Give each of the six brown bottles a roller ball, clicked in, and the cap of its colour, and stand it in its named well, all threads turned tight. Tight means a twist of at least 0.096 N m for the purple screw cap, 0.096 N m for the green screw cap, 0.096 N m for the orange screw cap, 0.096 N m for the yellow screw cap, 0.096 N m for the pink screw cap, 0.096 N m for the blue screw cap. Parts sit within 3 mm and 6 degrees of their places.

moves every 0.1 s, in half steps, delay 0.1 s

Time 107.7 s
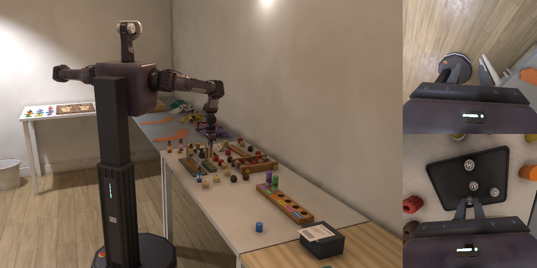C518 R515701787500600500475500597017e519587727 L343661816500600500571500571040e286571774

R492448498500462504500
R472428499498442506500
R448420498494424506500
R422424501494418506500
R402438504492418506500e474458549
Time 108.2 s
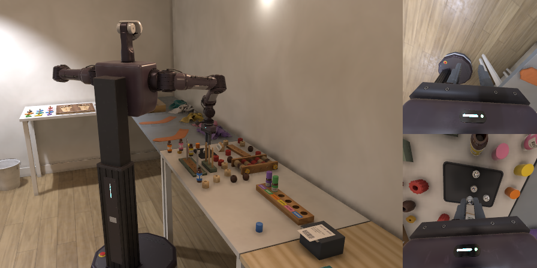C518 R508687787497600498437500578017e521578726 L343661816500600500571500571040e286571774

R392452505492416504500e461462562
R388460505492416504500
R388468503490418502500
R386474503490418502500
R386482505492418500500
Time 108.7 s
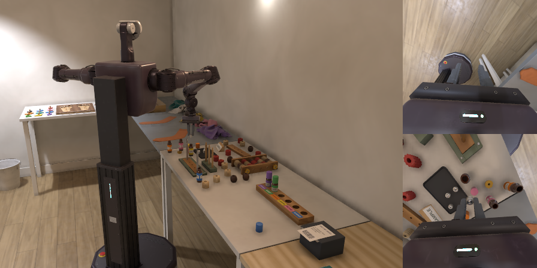C518 R479674790499599487400500509017e510568742 L343661816500600500571500571040e286571774

R388494505492418498500
R402510506492418498500
R420522505494420496500
R446528502496428496500
R468526501496442496500e435504523
